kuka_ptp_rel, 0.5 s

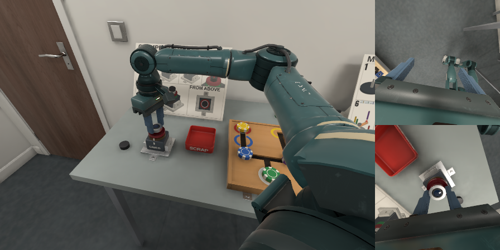R joints 98 45 -94 93 96 -92 -152, 496 -227 947, 0 0 -100, -35 94 0, 39. L joints -7 116 22 112 119 -93 29, 356 374 1072, 0 0 -100, 0 -100 0, 110. Torso joints 340. Base. Head -37 38. Camera 98 -52 1281, 62 -48 -62, -61 -79 0

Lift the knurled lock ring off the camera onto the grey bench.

R: PTP_REL {A1 2.68, A2 -2.64, A3 2.09, A4 -0.58, A5 2.42, A6 -3.51, A7 7.66}
R: GRIP(26.8)
